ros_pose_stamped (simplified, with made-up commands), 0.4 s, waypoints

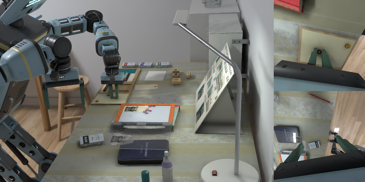R 437 -337 253, -2 -2 -100, -94 -35 2, 110. L 458 232 23, -1 1 -100, -100 0 1, 16. Base. Camera 936 -1486 808, -19 90 -40, 98 17 -7
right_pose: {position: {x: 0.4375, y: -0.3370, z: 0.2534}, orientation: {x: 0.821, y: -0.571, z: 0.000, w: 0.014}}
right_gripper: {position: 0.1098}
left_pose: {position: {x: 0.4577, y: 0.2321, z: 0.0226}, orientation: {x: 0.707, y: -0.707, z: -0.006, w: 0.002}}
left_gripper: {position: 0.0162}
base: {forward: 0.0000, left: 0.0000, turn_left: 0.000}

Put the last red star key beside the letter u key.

right_pose: {position: {x: 0.4377, y: -0.3368, z: 0.2536}, orientation: {x: 0.821, y: -0.571, z: 0.000, w: 0.014}}
right_gripper: {position: 0.1100}
left_pose: {position: {x: 0.4555, y: 0.2462, z: 0.0380}, orientation: {x: 0.707, y: -0.707, z: -0.007, w: -0.001}}
left_gripper: {position: 0.0000}
base: {forward: 0.0001, left: 0.0000, turn_left: 0.000}
